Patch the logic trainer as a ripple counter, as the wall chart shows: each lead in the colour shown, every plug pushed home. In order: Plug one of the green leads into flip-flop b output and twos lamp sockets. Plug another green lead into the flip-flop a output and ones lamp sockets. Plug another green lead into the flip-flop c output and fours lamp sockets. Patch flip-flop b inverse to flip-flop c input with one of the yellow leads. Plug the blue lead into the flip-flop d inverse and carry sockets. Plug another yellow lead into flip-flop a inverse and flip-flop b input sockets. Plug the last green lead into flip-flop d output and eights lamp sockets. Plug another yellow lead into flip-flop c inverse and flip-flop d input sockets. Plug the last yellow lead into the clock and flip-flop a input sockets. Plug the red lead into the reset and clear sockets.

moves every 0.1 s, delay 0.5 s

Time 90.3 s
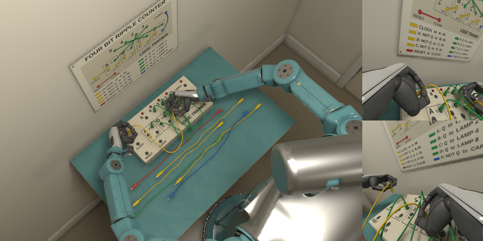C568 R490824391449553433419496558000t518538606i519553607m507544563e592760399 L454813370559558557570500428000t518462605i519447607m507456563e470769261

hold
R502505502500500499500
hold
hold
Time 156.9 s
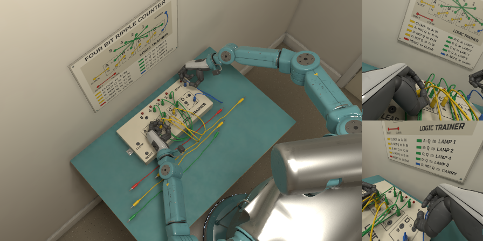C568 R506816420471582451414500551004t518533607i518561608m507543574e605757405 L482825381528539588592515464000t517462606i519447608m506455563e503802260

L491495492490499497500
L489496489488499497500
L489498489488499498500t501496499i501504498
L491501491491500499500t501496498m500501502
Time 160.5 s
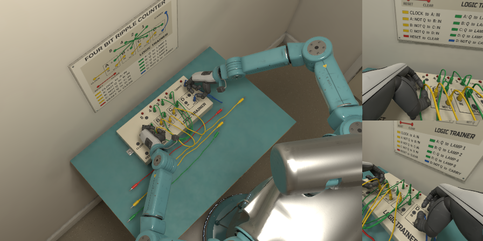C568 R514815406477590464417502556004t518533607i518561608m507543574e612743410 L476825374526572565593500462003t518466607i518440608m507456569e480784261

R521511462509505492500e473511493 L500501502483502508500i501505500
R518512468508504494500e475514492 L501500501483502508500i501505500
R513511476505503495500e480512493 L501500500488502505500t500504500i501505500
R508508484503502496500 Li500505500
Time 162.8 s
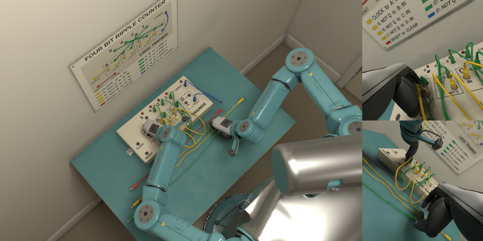C568 R537822369500600500429500571004t518533607i518561608m507543574e600752405 L476828373507598518590502456000t517464604i519445605m507456569e480774282

L501496500t500502501i499494502m499500502
R500500500 L499486497500501501500t500502501i499493501m499500502
L496475492i499495501m500500502
L492470481499503501500m500500502
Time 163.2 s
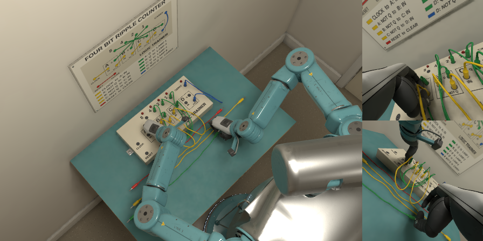C568 R537822369500600500429500571004t518533607i518561608m507543574e600752405 L476828373507598518590501456000t517464605i519445605m507456569e479774282

L489472468497506501500i500501500m500500502
L488486457497507502500i500501500e479487460
L488500450497506502500m500500501e483490453
L488506448496506502500m500500501
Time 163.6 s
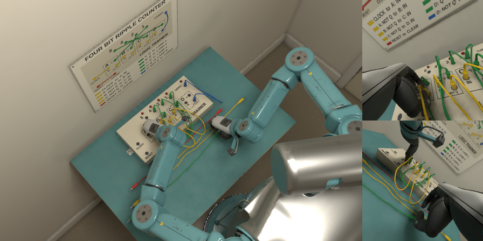C568 R537822369500600500429500571004t518533607i518561608m507543574e600752405 L475824372507598518589502455004t517466606i518439608m506456572e477771280

L489506448496507501500
L489507447496507501500
L489506447497507502500
L489506448497506502500
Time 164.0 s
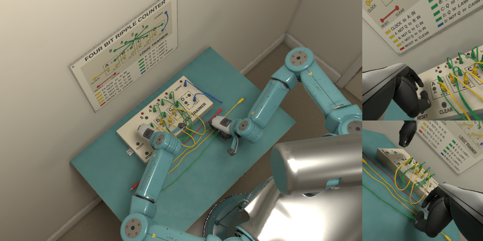C568 R537822369500600499429500571004t518533607i518561608m507543574e600752405 L471815357506599514586502448004t517467606i518439608m506456573e469766263

L489507448497506501500
L488507448497506501500
L488506448497506502500
L490505452497505502500
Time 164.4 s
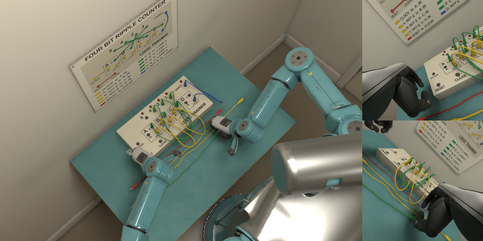C568 R537822369500600499429500571004t518533607i518561608m507543574e600752405 L466818334504600508580502440004t517467606i518439608m506456574e467762240

L491505458497504501500
L493504469498503500500
L495503480499502500500
L498502490
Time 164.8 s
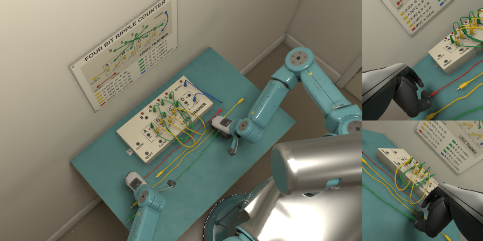C568 R537822369500600499429500571004t518533607i518561608m507543574e600752405 L462820314502600505575501434004t517467606i518439608m506456574e470755224

hold
hold
hold
hold
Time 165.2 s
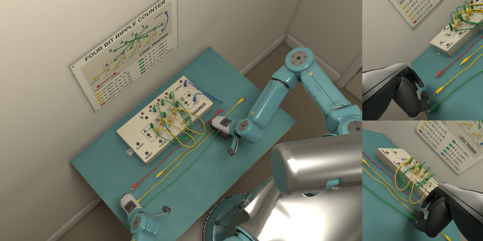C568 R537822369500600499429500571004t518533607i518561608m507543574e600752405 L459822296501600501570500429004t517467606i518439608m506456574e475745210

hold
L499500500
R501500499
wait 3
R498512502500494500500 L500512500
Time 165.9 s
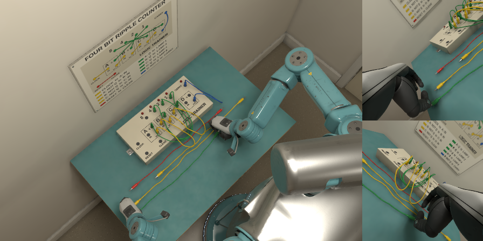C568 R537822369500600500429500571004t518533607i518561608m507543574e600752405 L458822293501600500570500428004t517467606i518439608m506456574e476744208

R496525504500489500500 L500524500
R496534506500486500500e506509499 L499533500
R495537506501485501500e505510499 L499537500500500501500
R497536504501490501500e503515496 L499536500e497517512
R499532501501496501500e501517495 L500531500501500501500e498514510
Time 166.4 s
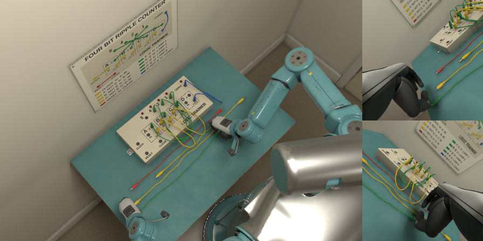C568 R537822369500600500429500571004t518533607i518561608m507543574e600752405 L458822293501600501570500428004t517467606i518439608m506456574e476744208

R500523500 L500522500
R500515500500500501500 L501516499
R500507500 L500508500
hold
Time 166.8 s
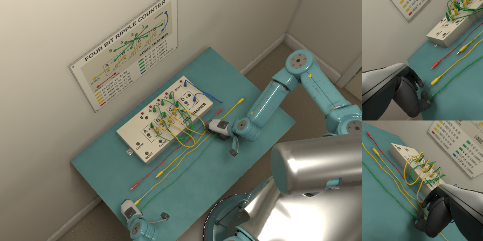C568 R535837371500600501416499554004t518533607i518561608m507543574e603758404 L458837293500600500570500428004t517467606i518439608m506456574e474752213

hold
Rt500501500i500497500 Lt500498500i500503500
Rt500504500i501495500 Lt500496500i500505500
Lt500496500
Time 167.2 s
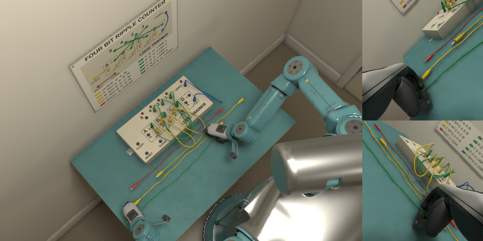C568 R535845372499600501415498553004t518533607i518561608m507543574e603762403 L457846293499600501570502428004t517467606i518439608m506456574e474756215

Ri501495500 Li500505500
Ri500495500 Li500504500
Rt500502500 Lt500499500i500504501
Rt500498500i500499500 Lt500501499i500501499
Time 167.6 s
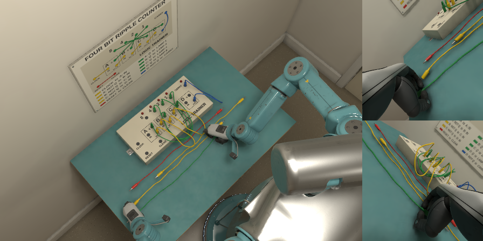C568 R535846371498600501415498553003t518534606i518560608m507543574e603762403 L457846293498600502570503428004t517467606i518439608m506456574e474756215

R501502500t500502498i500497498m500500499 Lt501499498i501502498m500500497
Rt500505497i501494497m500500497 Lt501496497i501504497
Rt500506497i501493497 Lm500500497
Rm500500497 L501501500i501504499m500500497
